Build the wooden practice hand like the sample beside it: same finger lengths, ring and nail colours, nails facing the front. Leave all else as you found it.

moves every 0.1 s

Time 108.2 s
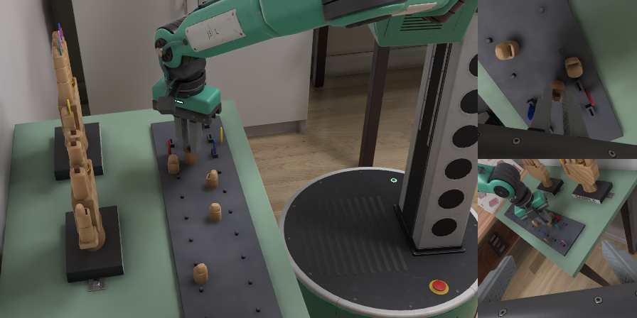C538 R480633573477556420420536548110e490621707 L475690494500600500410500543014e535585444

hold
L501499500500500501486
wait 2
L501499501
L501498501
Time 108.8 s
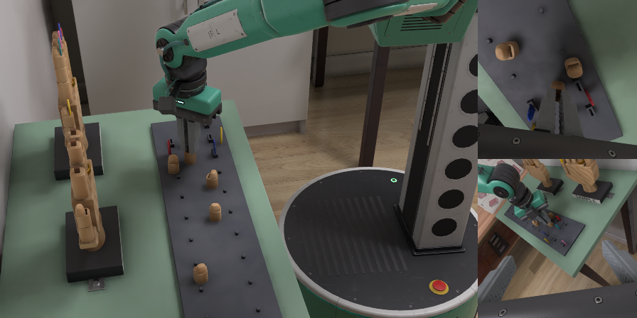C538 R480633573477556420420536548110e490621707 L475690494500600500410500543006e536585444

L501493501
L501486500
L501474500
L501463498499500500500
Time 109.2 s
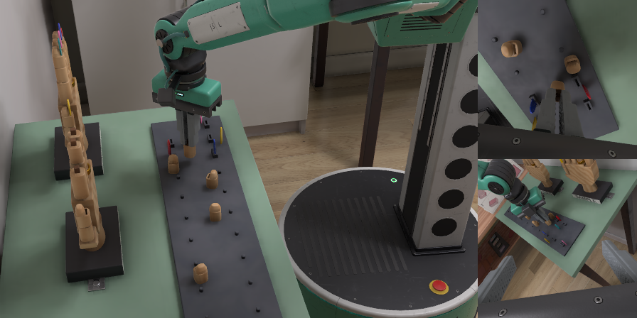C538 R480633573477556420420536548110e490621707 L475684494499600500410500543006e538583443

L498456492499498499500
L495455484500495499500e518493495
L492457476500492500500
L490461469500489500500
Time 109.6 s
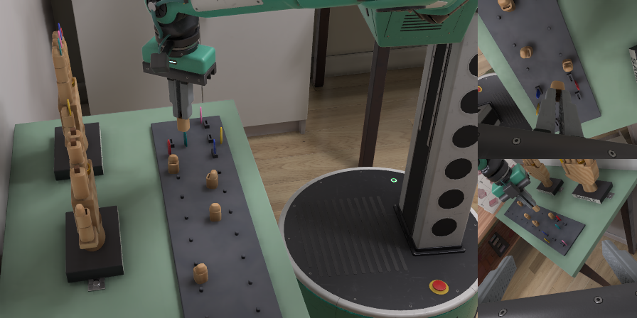C538 R480633573477556420420536548110e490621707 L473665488500600500407500537006e547579441

L487464465499486500500
L486467463499485500500
L485470462499484500500
L484472460500483500500
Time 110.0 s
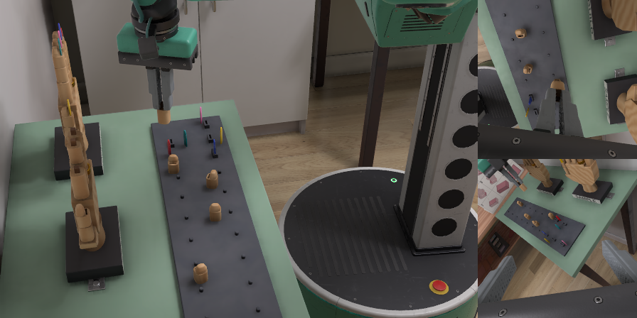C538 R480633573477556420420536548110e490621707 L467651472500600500401500515006e552577440

L483474459500483500500
L482476459499484500500
L480478459499486501500
L478479460499487501500
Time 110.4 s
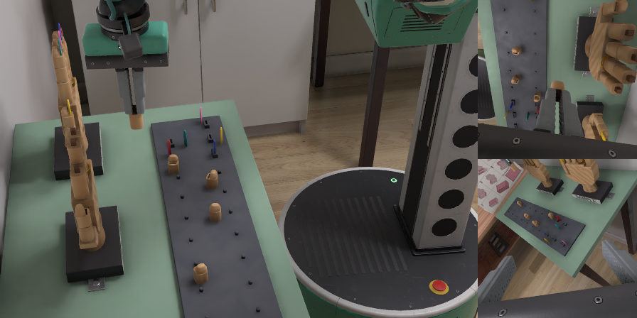C538 R480633573477556420420536549110e490621707 L459641453500600500400500491006e551576441

L476482460499490500500
L475484461500493500500
L475489467500496500500
L477494476
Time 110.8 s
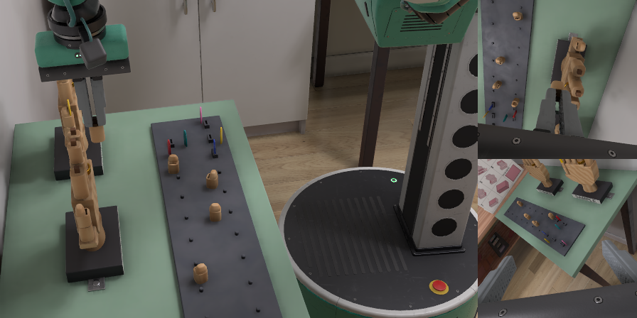C538 R480633572477556420420536549110e490621707 L449634436501600500402501480006e541576446

L482498486
L488499494499500501500
L494499499
hold
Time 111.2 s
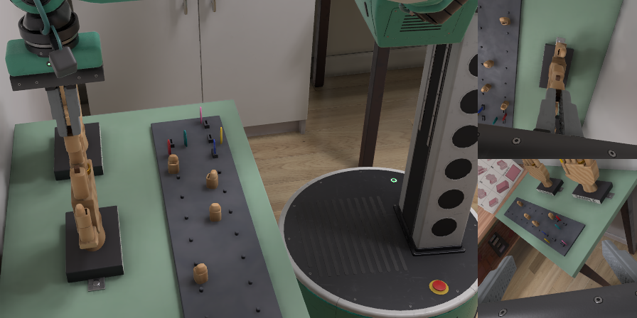C538 R480633573477556420420536548110e490621707 L443634432500600499402500479006e535577449

hold
hold
L501506501
L501512501
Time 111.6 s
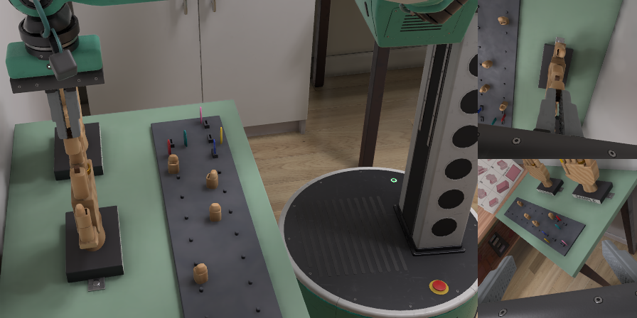C538 R481633573477556420420536548110e490621707 L443635432500600499402500480006e535578449

L501516500
L502516500
L502512501
L501507502
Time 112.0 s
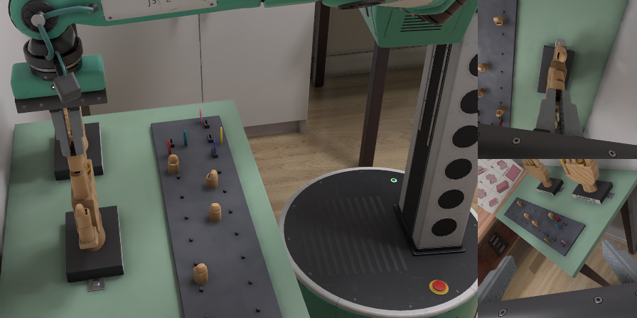C538 R480633572477556420420536549110e490621707 L443642431500600499402500479006e535580447

L501506502
L501508501
L501511500
L501513500
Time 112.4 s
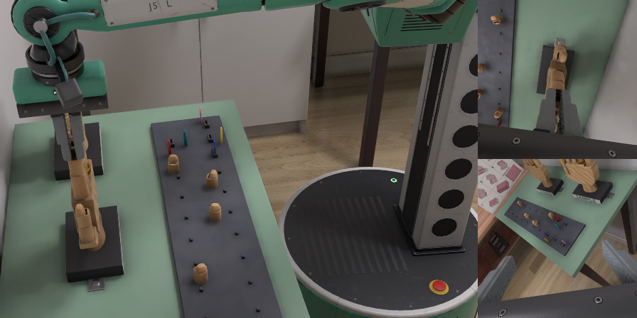C538 R481633573477556420420536548110e490621707 L443644432500600499402500480006e534581447

L501515500
L501518500
hold
hold
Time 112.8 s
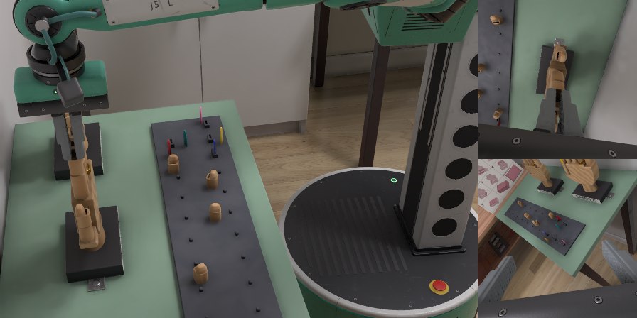C538 R481633573477556420420536548110e490621707 L443644432499600499402499479006e534581447

L502513500
L502508500
L501504500
L501501500
